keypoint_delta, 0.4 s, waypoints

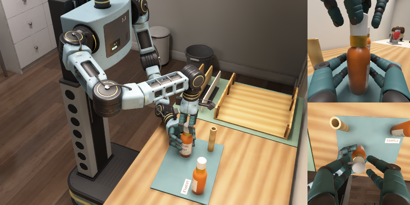R 135 788 912, 0 100 0, -31 0 -95, 37, tips 18 -27 131, 19 26 131, -19 26 131, -19 -26 131. L 134 880 911, 37 0 -93, -93 0 -37, 41, tips 18 28 131, 19 -29 131, -19 -29 130, -19 28 131. Base. Camera 953, 0 60 80, 100 0 0

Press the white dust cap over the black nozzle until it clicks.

R499497500499501496502501504t500499500i500500500m500501500r500500500 L500500500514501505488501495t501479494i501535486m501534486r501465485 B500500500
